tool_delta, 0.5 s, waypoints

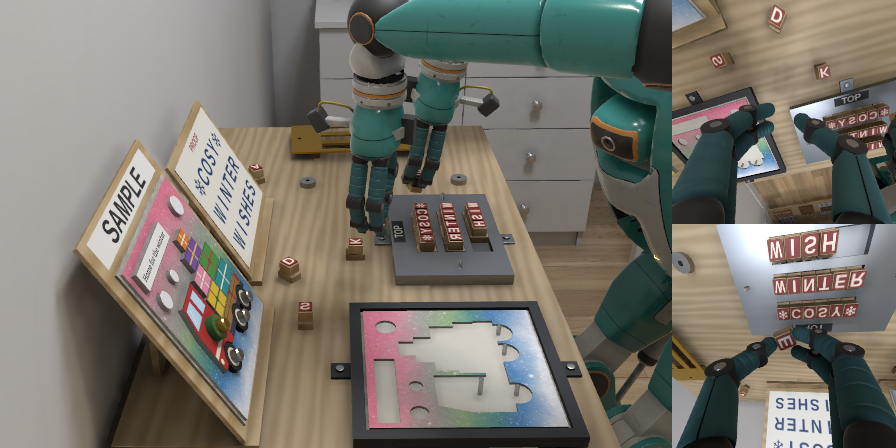R 107 467 988, -17 98 11, -5 10 -99, 15, tips 0 -16 146, 12 17 147, -12 15 146. L 45 454 831, 0 100 1, 34 -1 94, 21, tips 0 20 146, 12 -18 146, -12 -19 147. Base. Camera 1408, 0 49 87, 100 1 0

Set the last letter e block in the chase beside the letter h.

R563556483503501397498t500501500i500498500m500501500 L500500500500500500499t500500500i500500500m500500500 B500500500
